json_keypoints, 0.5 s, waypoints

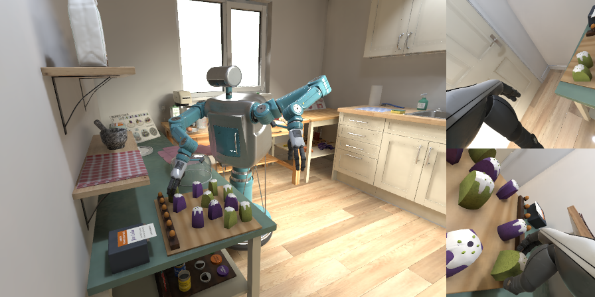R 643 84 62, 17 -28 -95, 86 51 0, 58, tips 15 10 125, 24 83 125, 7 83 126. L 349 530 210, 0 0 -100, -73 -68 0, 96, tips 15 12 123, 21 -106 124, 4 -106 125. Base. Camera 1214 890 556, -72 -63 -30, -65 76 -2
{"right": {"points": [623.5, 117.3, 175.1, 609.7, 63.6, 61.7, 677.2, 103.5, 61.6], "thumb": [15.4, 9.7, 124.5], "index": [24.1, 83.2, 125.4], "middle": [6.7, 83.1, 125.5]}, "left": {"points": [349.8, 530.4, 329.9, 307.1, 490.8, 210.0, 391.9, 570.0, 209.8], "thumb": [15.2, 12.0, 123.1], "index": [21.2, -105.7, 124.2], "middle": [4.1, -106.2, 125.3]}, "base": [0.0, 0.0, 0.000]}

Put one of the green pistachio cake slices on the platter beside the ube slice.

{"right": {"points": [625.1, 117.6, 164.7, 620.6, 70.3, 51.2, 667.3, 97.1, 51.0], "thumb": [15.3, 17.5, 123.6], "index": [23.3, 76.5, 124.5], "middle": [6.7, 75.9, 124.7]}, "left": {"points": [349.1, 530.4, 330.4, 306.4, 491.5, 210.3, 392.2, 569.6, 210.6]}, "base": [0.0, -0.4, 0.000]}
